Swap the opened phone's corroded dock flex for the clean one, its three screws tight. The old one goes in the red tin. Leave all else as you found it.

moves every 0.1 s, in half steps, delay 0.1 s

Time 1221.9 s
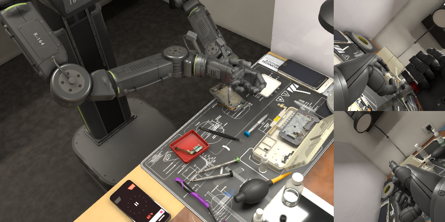C549 R535651422594503535535500406000t546584566i519539547m504537544r490535539l476538554e421637397 L533669412481500402402500519012t514478591i514443592m505463562r492466555l482468550e494656527

L492498501
L493498493
L495498489
L495498489
L495500489
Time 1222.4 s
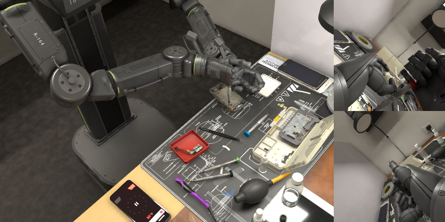C549 R535651422594503535535500406000t546584566i519539547m504537544r490535539l476538554e421637397 L532669411481500402402500519012t514478590i514443592m505463562r492466555l482468550e494657527

L497500488
L496500486
L496498486
L496498486
L497500488
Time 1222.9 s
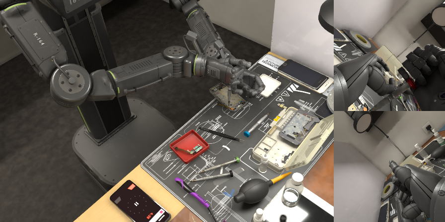C549 R535651422594503535535500406000t546584566i519539547m504537544r490535539l476538554e421637397 L532669408480500402402500520012t514477590i514443592m505463562r492466555l482468550e493657524

hold
hold
hold
hold
L500498500
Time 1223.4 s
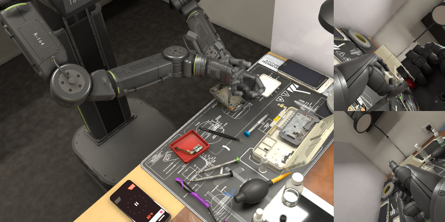C549 R535651422594503535535500406000t546584566i519539547m504537544r490535539l476538554e421637397 L532670407481500402402500519012t514478591i514443592m505463562r492466555l482468550e493657523

L506498497t499501500
L508496497
hold
L502498500t501500500
Lt501500500
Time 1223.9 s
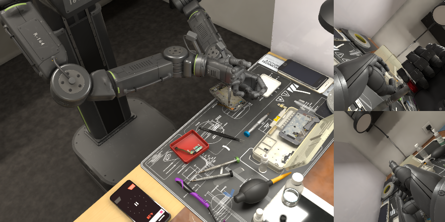C549 R535651422594503535535500406000t546584566i519539547m504537544r490535539l476538554e421637397 L533669407481500402402500519013t514479591i514443592m505463562r492466555l482468550e494657522

hold
hold
hold
hold
hold
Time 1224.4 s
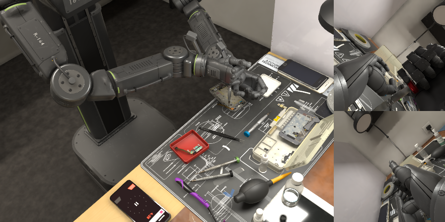C549 R535651422594503535535500406000t546584566i519539547m504537544r490535539l476538554e421637397 L533669407481500402402500519013t515478591i514443592m505463562r492466555l482468550e494657522

hold
hold
hold
hold
hold
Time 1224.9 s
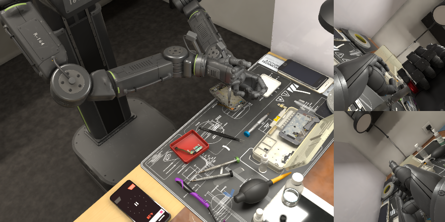C549 R535651422594503535535500406000t546584566i519539547m504537544r490535539l476538554e421637397 L533669407481500402402500519013t515478591i514443592m505463562r492466555l482468550e494657522

hold
hold
hold
hold
hold
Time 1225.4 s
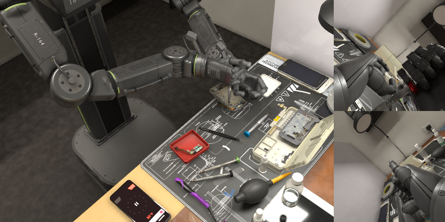C549 R535651422594503535535500406000t546584566i519539547m504537544r490535539l476538554e421637397 L533669407481500402402500519013t515478591i514443592m505463562r492466555l482468550e494657522

hold
hold
hold
hold
hold
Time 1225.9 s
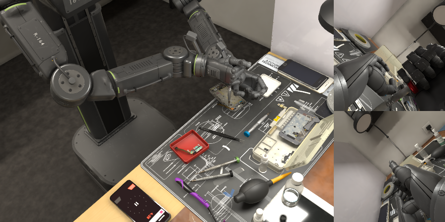C549 R535651422594503535535500406000t546584566i519539547m504537544r490535539l476538554e421637397 L533669407481500402402500519013t515478591i514443592m505463562r492466555l482468550e494657522

hold
L497498512
L499498522
L497498530
L497496530
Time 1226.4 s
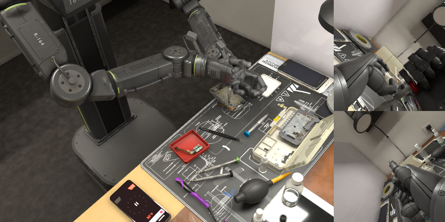C549 R535651422594503535535500406000t546584566i519539547m504537544r490535539l476538554e421637397 L533669409481500402402500519013t515478591i514443592m505463562r492466555l482468550e494657524

L497496523
R496500500
hold
hold
hold
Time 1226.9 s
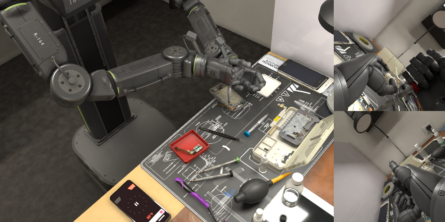C549 R535651422594503535535500406000t546584566i519539547m504537544r490535539l476538554e421637397 L533669412481500402402500519013t515478591i514443592m505463562r492466555l482468550e494656528

R498498500 L494498501
L492498501
L492498497
L493498493
L495500489
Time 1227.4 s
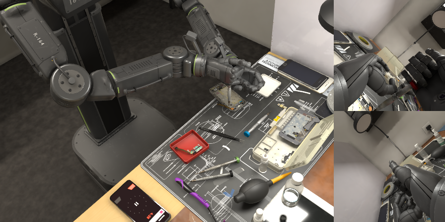C549 R535651422594503535535500406000t546584566i519539547m504537544r490535539l476538554e421637397 L532669412481500402402500519013t515478590i514443592m505463562r492466555l482468550e493656528

L495500489
L495500489
L497498488
L496498486
L496498486t499501501
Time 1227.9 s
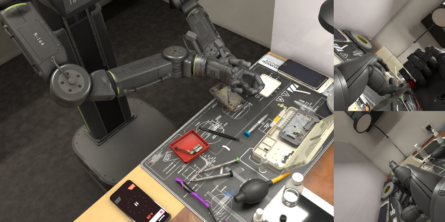C549 R535651422594503534535500406000t546584566i519539547m504537544r490535539l476538554e421637397 L532669410480500402402500520012t515477590i514443592m505463562r492466555l482468550e493657526

L497500488
L497500488
L501500492t499501500
L506498495
L507498507
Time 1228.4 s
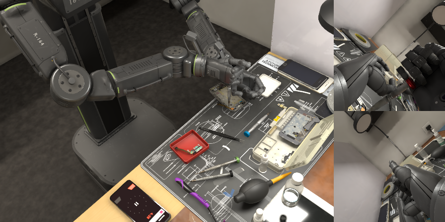C549 R535651422594503535535500406000t546584566i519539547m504537544r490535539l476538554e421637397 L532670407481500402402500519012t514478591i514443592m505463562r492466555l482468550e493657523

L506496519t501500500
L501496530
L497496530
L495498523
R498500500 L491498511
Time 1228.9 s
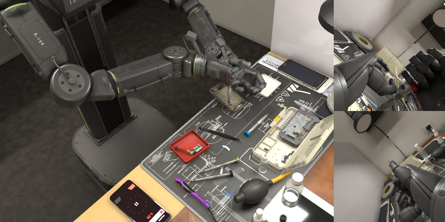C549 R535651422594503535535500406000t546584566i519539547m504537544r490535539l476538554e421637397 L533669411481500402402500519013t514478591i514443592m505463562r492466555l482468550e494656526

L492498501
L493498495
L495498491
L495498489
L494500487
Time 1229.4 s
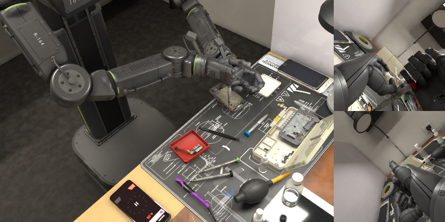C549 R535651422594503535535500406000t546584566i519539547m504537544r490535539l476538554e421637397 L532669411481500402402500519012t515478591i514443592m505463562r492466555l482468550e493657527

L496500486
L496500486t499501500
L496498486
L497498488
L497498488
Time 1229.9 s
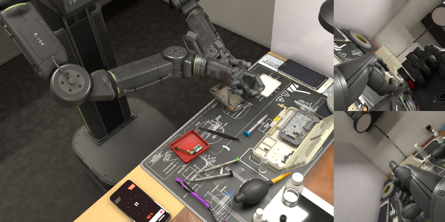C549 R535651422594503535535500406000t546584566i519539547m504537544r490535539l476538554e421637397 L532669408480500402402500520012t514477591i514443592m505463562r492466555l482468550e493657524

Le503500492
hold
hold
hold
L502498500t500501500
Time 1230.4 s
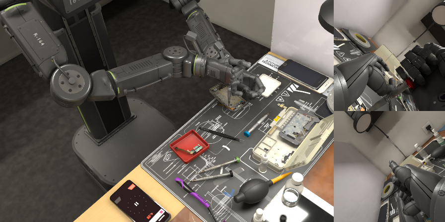C549 R535651422594503535535500406000t546584566i519539547m504537544r490535539l476538554e421637397 L532669407481500402402500519012t514478591i514443592m505463562r492466555l482468550e493657523

L506498499
L508498499
L506498497
hold
hold
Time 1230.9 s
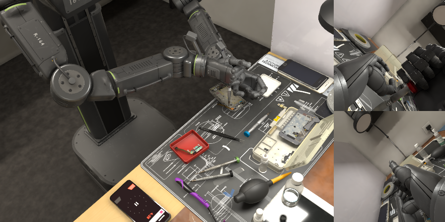C549 R535651422594503535535500406000t546584566i519539547m504537544r490535539l476538554e421637397 L533669407481500402402500519013t514478591i514443592m505463562r492466555l482468550e494657522

hold
hold
hold
hold
hold
L497498512
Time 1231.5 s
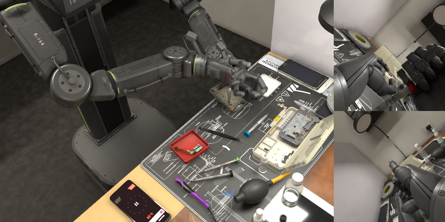C549 R535651422594503535535500406000t546584566i519539547m504537544r490535539l476538554e421637397 L533669407481500402402500519013t514478591i514443592m505463562r492466555l482468550e494657522

L497498523
L498498532
L496496533
L497496523
hold
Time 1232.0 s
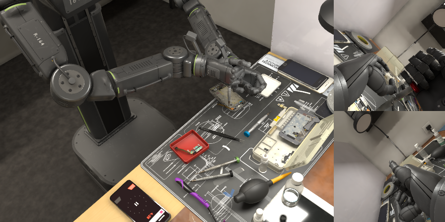C549 R535651422594503535535500406000t546584566i519539547m504537544r490535539l476538554e421637397 L533669411481500402402500519013t514478591i514443592m505463562r492466555l482468550e494656527

hold
hold
L494498501
L492498501
L492498497
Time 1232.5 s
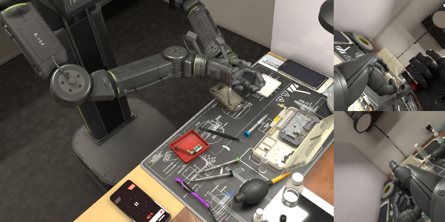C549 R535651422594503535535500406000t546584566i519539547m504537544r490535539l476538554e421637397 L533669412481500402402500519013t514478591i514443592m505463562r492466555l482468550e494656528

L493500493
L495500491
L495500489
L494498487
L494498487t500501500
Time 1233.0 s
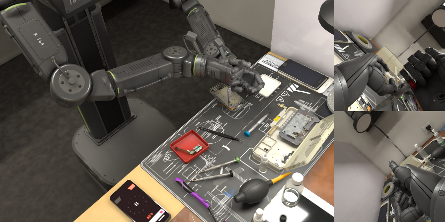C549 R535651422594503535535500406000t546584566i519539547m504537544r490535539l476538554e421637397 L532669411481500402402500519012t514477590i514443592m505463562r492466555l482468550e493657527

L494498487
L497500488
Rl500500499 L497500488
L497500488
L501500492
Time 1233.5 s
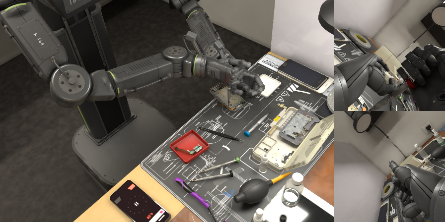C549 R535651422594503535535500406000t546584566i519539547m504537544r490535539l476538554e421637397 L532669408480500402402500520011t514477590i514443592m505463562r492466555l482468550e493657524

L506498495
L507498507
L506496519
L501496530
L499496530
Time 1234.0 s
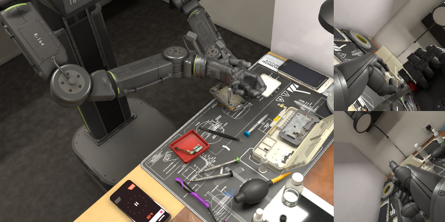C549 R535651422594503535535500406000t546584566i519539547m504537544r490535539l476537554e421637397 L533669409481500402402500519012t514478590i514443592m505463562r492466555l482468550e494657524

L495498523
L491498513
L492498501
L493498493
L495498489
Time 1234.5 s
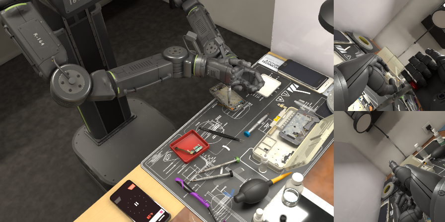C549 R535651422594503535535500406000t546584566i519539547m504537544r490535539l476537554e421637397 L532669412481500402402500519012t514478590i514443592m505463562r492466555l482468550e494656528

L495498489
L495498489
L494498487
L496500486
L496500486
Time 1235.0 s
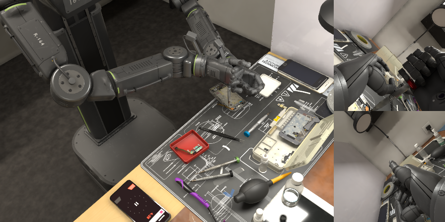C549 R535651422594503534535500406000t546584566i519539547m504537544r490535539l476537554e421637397 L532669410481500402402500519011t514477590i514443592m505463562r492466555l482468550e493657526

L497500488
L495500489
hold
hold
Lt500502501
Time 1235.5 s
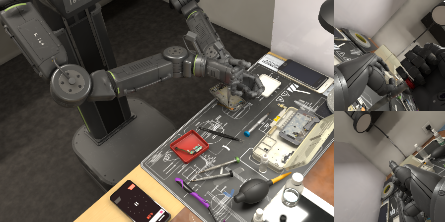C549 R535651422594503535535500406000t546584566i519539547m504537544r490535539l476537554e421637397 L532669407480500402402500520012t514477590i514443592m505463562r492466555l482468550e493658523

L498498500
L502498500
L508498499
L508498499
L506496499t500500499
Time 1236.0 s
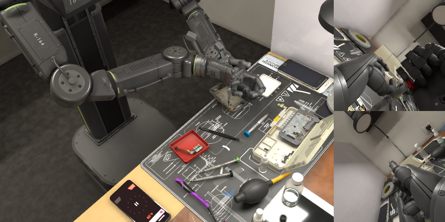C549 R535651422594503535535500406000t546584566i519539547m504537544r490535539l476537554e421637397 L532669407481500402402500519013t514479591i514443592m505463562r492466555l482468550e493657523

hold
L500498500t500499500
Lt500499500
hold
L498498500
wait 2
R496498500 L497498512
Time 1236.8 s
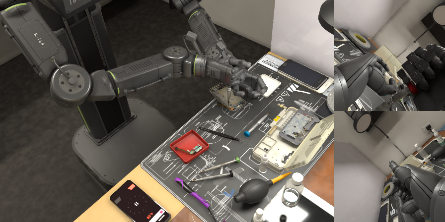C549 R535651422594503535535500406000t546584566i519539547m504537544r490535539l476537554e421637397 L533669407481500402402500519012t514478591i514443592m505463562r492466555l482468550e494657522

L499498522
R496500502 L497498530
L497496530
L497496523
hold
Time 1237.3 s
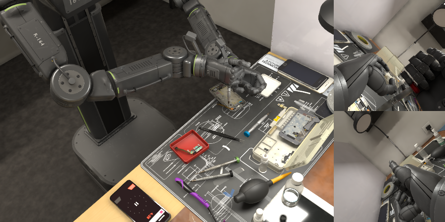C549 R535651422594503535535500406000t546584566i519539547m504537544r490535539l476537554e421637397 L533669411481500402402500519012t514478590i514443592m505463562r492466555l482468550e494656526

hold
hold
L494498501
L492498501
L490498499
L493500495
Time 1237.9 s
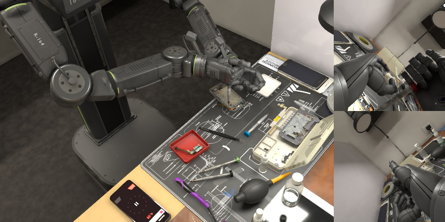C549 R535651422594503535535500406000t546584566i519539547m504537544r490535539l476537554e421637397 L533669412481500402402500519012t514478590i514443592m505463562r492466555l482468550e494656528

L495500491
L497500488
L497498488
L497498490e503500488
L497498490e503500488
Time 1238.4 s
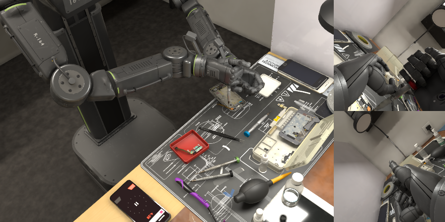C549 R535651422594503535535500406000t546584566i519539547m504537544r490535539l476537554e421637397 L532669411481500402402500519012t514478590i514443592m505463562r492466555l482468550e493657526

R498498500 L497498490e503500488
L497498490e499502488
L497500490e499502488
L497500490e499502488
L495500491e499502488
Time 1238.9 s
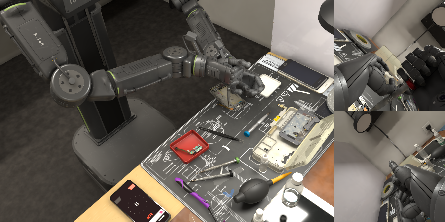C549 R535651422594503535535500406000t546584566i519539547m504537544r490535539l476537554e421637397 L532669408481500402402500519012t514478590i514443592m505463562r492466555l482468550e493657524

Le499500492
L496498496
hold
L498498500
L504498500
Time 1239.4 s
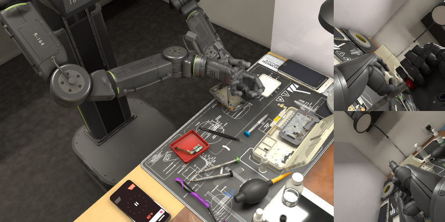C549 R535651422594503535535500406000t546584566i519539547m504537544r490535539l476537554e421637397 L532669407481500402402500519012t514478590i514443592m505463562r492466555l482468550e493657523

L508498499t500501500
L508498497
L506496497
hold
hold
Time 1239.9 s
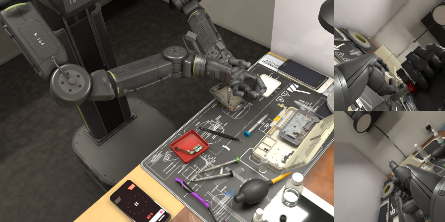C549 R535651422594503535535500406000t546584566i519539547m504537544r490535539l476537554e421637397 L533669407480500402402500520012t514478590i514443592m505463562r492466555l482468550e494657522

hold
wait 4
L497498512
R496498500 L497498525
L496498533
L496496533
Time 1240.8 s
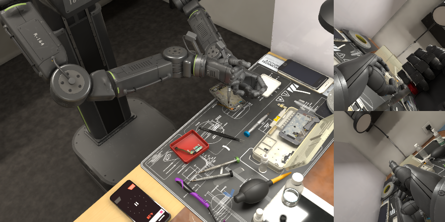C549 R535651422594503535535500406000t546584566i519539547m504537544r490535539l476537554e421637397 L533669408481500402402500519013t514478590i514443592m505463562r492466555l482468550e494657524

hold
L497496510
hold
hold
hold
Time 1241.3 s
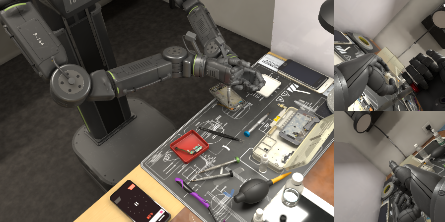C549 R535651422594503535535500406000t546584566i519539547m504537544r490535539l476537554e421637397 L533669412481500402402500519013t514478590i514443592m505463562r492466555l482468550e494656528

hold
hold
hold
hold
hold
hold
R498500500
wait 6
L494498503
L490500503
L490500499
L493498493
L495498491
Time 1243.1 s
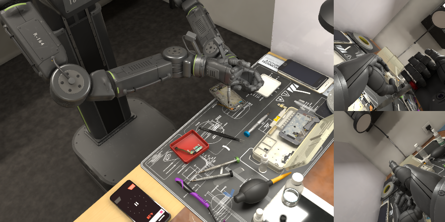C549 R535651422594503535535500406000t546584566i519539547m504537544r490535539l476537554e421637397 L532669413481500402402500519012t514478590i514443592m505463562r492466555l482468550e493656528

L497498488
L495500491
L497500490
L497500490
L497498488
